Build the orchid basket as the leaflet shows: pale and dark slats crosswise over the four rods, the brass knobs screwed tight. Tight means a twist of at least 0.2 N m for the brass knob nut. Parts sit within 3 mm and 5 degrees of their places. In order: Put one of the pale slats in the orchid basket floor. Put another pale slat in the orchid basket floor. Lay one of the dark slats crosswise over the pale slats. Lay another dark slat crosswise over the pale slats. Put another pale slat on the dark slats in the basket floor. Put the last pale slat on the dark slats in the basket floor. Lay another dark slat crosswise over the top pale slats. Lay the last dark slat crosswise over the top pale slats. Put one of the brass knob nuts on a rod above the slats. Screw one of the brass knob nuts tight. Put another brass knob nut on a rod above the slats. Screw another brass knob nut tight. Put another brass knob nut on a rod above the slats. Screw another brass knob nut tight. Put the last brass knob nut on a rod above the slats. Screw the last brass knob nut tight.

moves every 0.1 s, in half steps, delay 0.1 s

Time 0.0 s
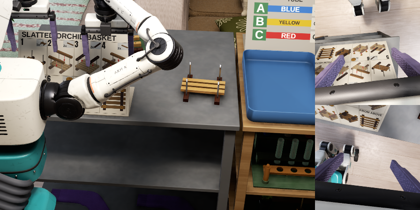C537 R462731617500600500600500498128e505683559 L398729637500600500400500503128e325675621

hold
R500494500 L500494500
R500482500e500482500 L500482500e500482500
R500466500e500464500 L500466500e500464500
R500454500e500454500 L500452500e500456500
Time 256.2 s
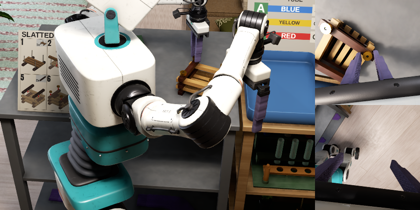C537 R556712526500600500545500411128e524665461 L540779703500600500466500594033e465712699

L500500500500400500500
L500500500500396500500e500496500
L500500500500396500500
L500498500500396500500
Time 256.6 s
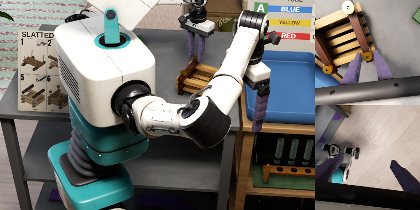C537 R556712526500600500545500411128e524665461 L540779703500600500416500554033e465712699

L500500500500396500500
L500500500500396500500
L500500500498396499500
L500500500500396500500
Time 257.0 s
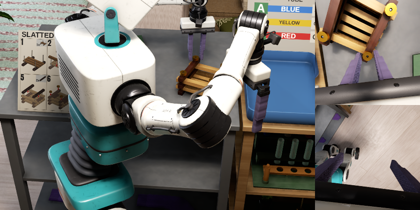C537 R556712526500600500545500411128e524665461 L540779703500600500402500479033e465712699

L500500500500396500500
L500500500500396500500
L500500500500394500500
L500500500500396500500e497496501
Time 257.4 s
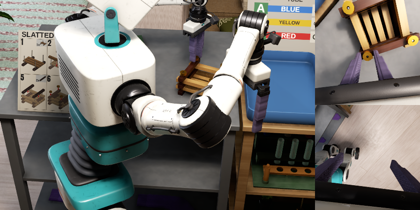C537 R556712526500600500545500411128e524665461 L540779703500600500445500416033e465713699

L500500500500396500500
L500500500500396500500
L500500500500396500500
L500500500500396500500
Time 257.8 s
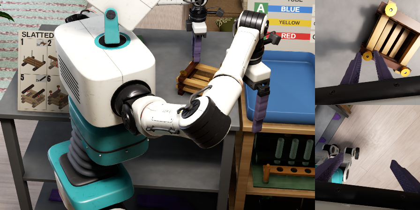C537 R556712526500600500545500411128e524665461 L540779703500600500521500402033e465713699

L500500500500396500500
L500500500500396500500
L500500500502396501500
L500500500500396500500
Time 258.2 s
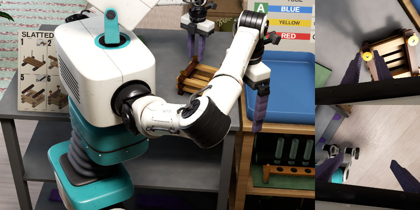C537 R556712526500600500545500411128e524665461 L540779703500600500584500446033e465714699

L500500500500396500500
L500500500500396500500
L501500498500396500500
L500500500500396500500
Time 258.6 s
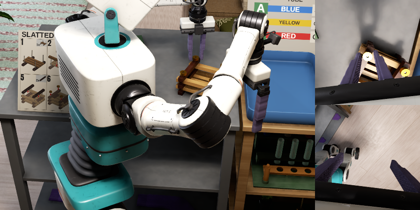C537 R556712526500600500545500411128e524665461 L540779703500600500598500521033e465715699

L500500500500396500500e500498500
L500500500500402500500
L500500500500438500500
hold
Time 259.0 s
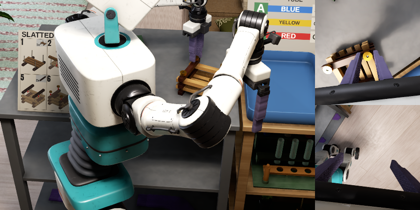C537 R556712526500600500545500411128e524665461 L540779703500600501556499583033e465715699

hold
L500500500498500499467
hold
hold
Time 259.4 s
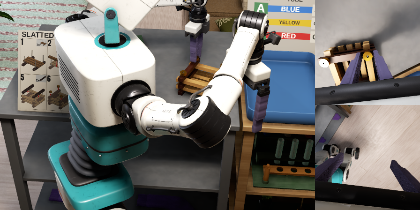C537 R556712526500600500545500411128e524665461 L540779703500600500548500588033e465715699

hold
hold
hold
L500500500500544500500
L500500500502588501500
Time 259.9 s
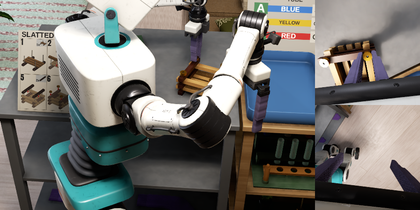C537 R556712526500600500545500411128e524665461 L540779703500600500548500588023e465715699

L500500500502604501500
L500500500500604500500
L500500500500604500500
L500500500500604500500
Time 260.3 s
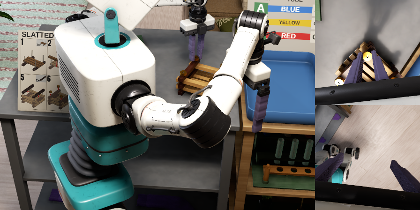C537 R556712526500600500545500411128e524665461 L540779703500600500594500535023e465715699

L500500500500604500500
L500500500500604500500
L500500500500604500500
L500500500500604500500
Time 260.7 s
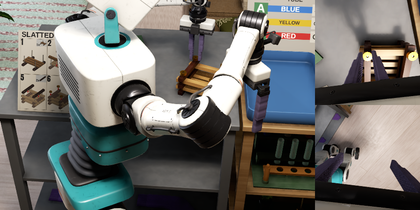C537 R556712526500600500545500411128e524665461 L540779703500600500591500459023e465714699

L500500500500604500500
L500500500500604500500
L500500500500606500500
L500500500500606500500
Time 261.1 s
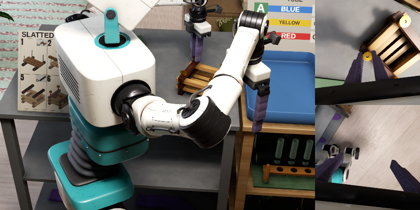C537 R556712526500600500545500411128e524665461 L540779703500600500536500407023e465714699

L500500500500604500500e497490501
L500500500500604500500
L500500500500604500500
L500500500500604500500
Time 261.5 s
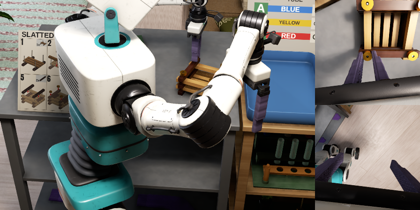C537 R556712526500600500545500411128e524665461 L540779703500600500459500409023e465712699

L500500500500604500500
L500500500500604500500
L500500500500604500500
L500500500500604500500
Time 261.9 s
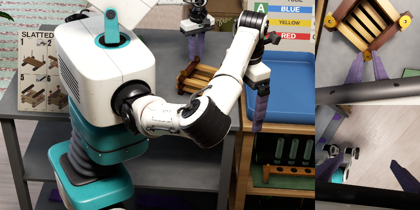C537 R556712526500600500545500411128e524665461 L540779703500600500406500465023e465712699

L500500500500604500500
L500500500500604500500
L500500500500604500500
L500500500500606500500
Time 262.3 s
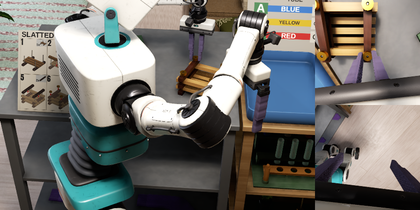C537 R556712526500600500545500411128e524665461 L540779703500600500409500541023e465712699

L500500500500606500500
L500500500500596500510
L500500500500560500500
L500500500500522500500
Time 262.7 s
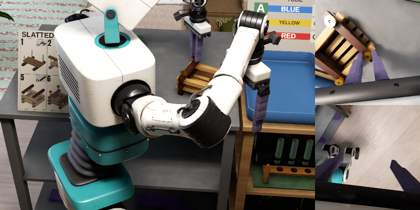C537 R556712526500600500545500411128e524665461 L540779703500600500463500593023e465712699

hold
L500500500500492500500
L500500500500456500500
L500500500500418500500
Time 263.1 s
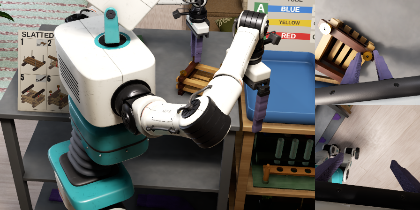C537 R556712526500600500545500411128e524665461 L540779703500600500470500595033e465712699

L500500500500400500500
L500500500500396500500e500498500
L500500500500394500500
L500500500498396499500
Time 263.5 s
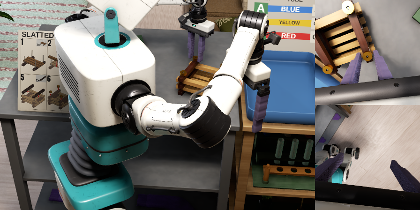C537 R556712526500600500545500411128e524665461 L540780703500600500416500555033e465712699

L500500500498396499500
L500500500500396500500
L500500500500396500500
L500500500500396500500
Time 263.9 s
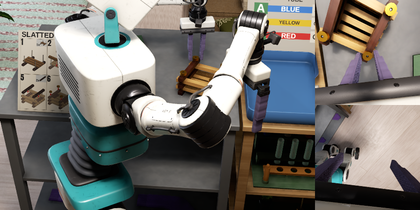C537 R556712526500600500545500411128e524665461 L540779703500600500402500479033e465712699

L500500500500396500500
L501500498500396500500e500498500
L500500500500396500500
L500500500500396500500
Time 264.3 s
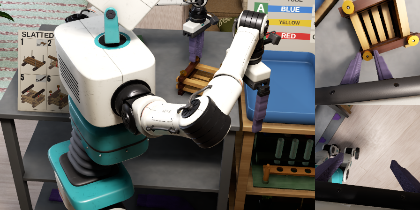C537 R556712526500600500545500411128e524665461 L540779703500600500445500416033e465713699

L500502500500396500500
L500500500500396500500
L500498500500396500500
L500500500500396500500
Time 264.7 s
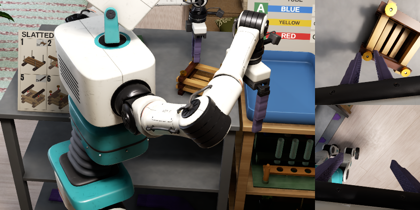C537 R556712526500600500545500411128e524665461 L540779703500600500521500402033e465713699

L500500500500396500500
L500500500500396500500
L500500500500396500500e497496501
L500500500500396500500
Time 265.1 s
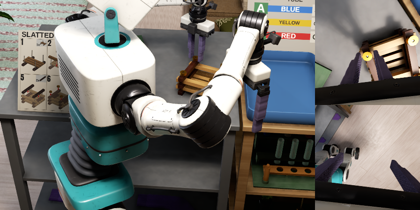C537 R556712526500600500545500411128e524665461 L540779703500600500584500445033e465714699

L500500500500396500500
L500500500500396500500
L500500500500396500500
L500500500499396502500
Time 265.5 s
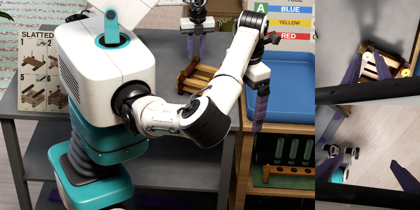C537 R556712526500600500545500411128e524665461 L540779703500600500598500521033e465714699

L500500500499396502500
L500500500500402500500
L500500500500438500500
L500500500500478500500
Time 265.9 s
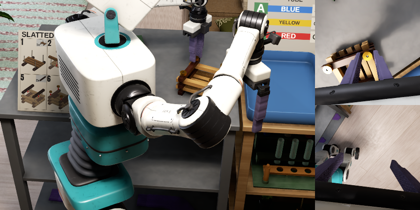C537 R556712526500600500545500411128e524665461 L540779703500600500556500583033e465715699

L500500500
L500500500500502500467
hold
L500500500500500500500
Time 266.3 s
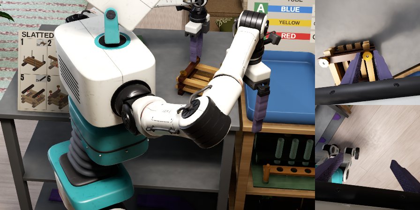C537 R556712526500600500545500411128e524665461 L540779703500600500548500588033e465715699

hold
hold
hold
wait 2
L500504500500522500500
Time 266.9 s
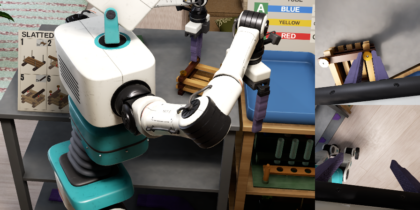C537 R556712526500600500545500411128e524665461 L540779703500600500548500588023e465715699

L500508500500560500500
L500514500500586500500
L500518500500594500500
L500520500500594500500
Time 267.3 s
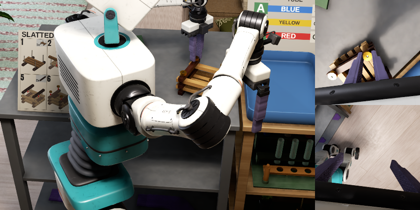C537 R555712526500600500545500411128e524665461 L540779703500600500582500557023e465715699

L500520500500596500500
L500520500500596500500
L500522500500596500500
L500522500500596500500
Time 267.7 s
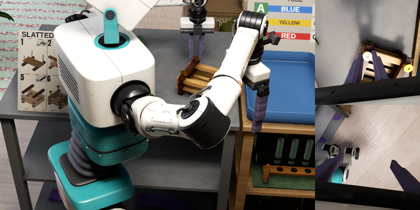C537 R555712526500600500545500411128e524665461 L540779703500600500599500490023e465715699

L500520500500596500500
L500520500499596502500
L500522500499596502500
L500520500500596500500
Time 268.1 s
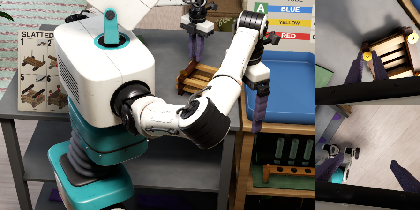C537 R555712525500600500545500411128e524665461 L540780703500600500568500427023e465714699

L500520500500596500500
L500522500500596500500
L500522500499596502500
L500520500499596502500
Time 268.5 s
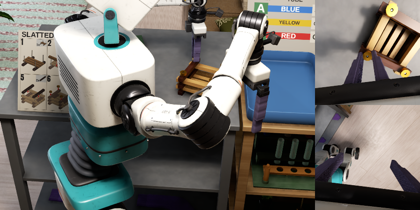C537 R555712525500600500545500411128e524665461 L540780703501600500504500400023e465714699

L500522500499596502500
L500522500500596500500
L500522500500596500500
L500520500499596502500
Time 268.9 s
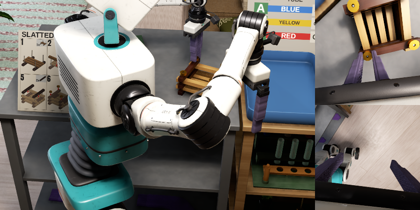C537 R555712525500600500545500411128e524665461 L540780703501600500438501422023e465714699

L500520500499596502500
L500520500499576502500
L500520500500540500500
hold
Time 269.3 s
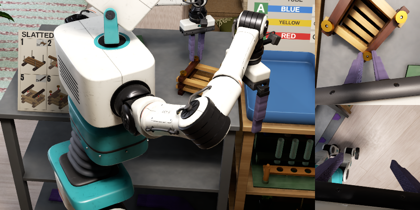C537 R555712525500600500545500411128e524665461 L540780703500600500405500468023e465713699

hold
L500512500
L500506500499504502513
L500504500
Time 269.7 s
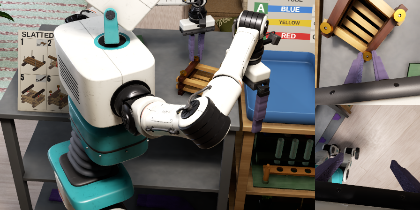C537 R555712526500600500545500411128e524665461 L540780703501600500405501470023e465713699

hold
L500504500502502501500
hold
L501500498
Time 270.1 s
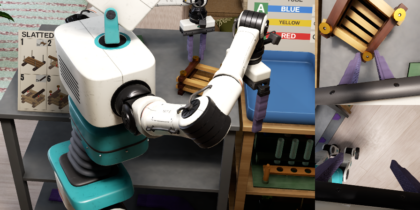C537 R556712526500600500545500411128e524665461 L540780703500600500404500471036e465713699

hold
hold
hold
L500484500
L498466499498500499500
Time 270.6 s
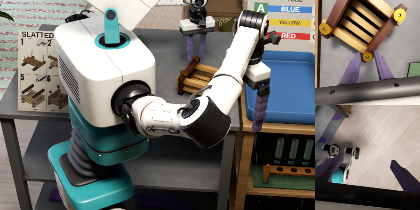C537 R556712526500600500545500411128e524665461 L540780703500600500404500471036e465713699

L494438500
L487416500
L462416499
L437430498
